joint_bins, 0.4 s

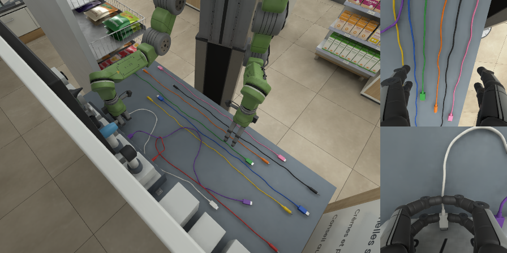R joints 11 0 28 72 136 125 56, 488 -278 25, -1 0 -100, 35 94 -1, 0, tips 18 -8 131, 18 4 130, -18 13 130, -18 -15 130. L joints 9 -5 -8 129 114 155 90, 351 238 68, 0 0 -100, -96 26 0, 126, tips 18 74 147, 18 -74 147, -18 -74 147, -18 74 147. Torso joints 834. Base. Camera 843 216 821, -48 -20 -85, -39 92 1

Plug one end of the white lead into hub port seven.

128 131 127 125 128 127 128 0 128 128 128 128 128 128 128 128 128 128 128 128 128 129 128 127 128 128 128 255 128 128 128 128 128 128 128 128 128 128 128 128 128 128 128 128
